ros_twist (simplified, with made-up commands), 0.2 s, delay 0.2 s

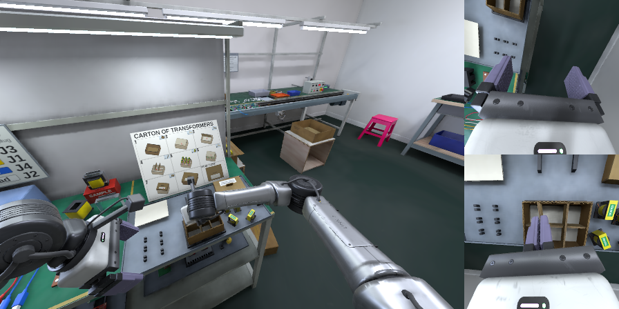R 583 -208 106, 53 -8 -85, -15 -99 0, 2. L 485 -9 253, -4 -41 -91, -97 24 -6, 94. Base. Camera 225 -61 610, 61 -57 -55, -69 -73 0

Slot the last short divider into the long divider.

right_twist: {linear: {x: -0.002, y: -0.001, z: -0.059}, angular: {x: 0.01, y: -0.01, z: -0.19}}
right_gripper: {position: 0.003}
left_twist: {linear: {x: 0.000, y: 0.000, z: 0.000}, angular: {x: 0.00, y: 0.00, z: 0.00}}
left_gripper: {position: 0.094}
cmd_vel: {linear: {x: 0.000, y: 0.000}, angular: {z: 0.00}}
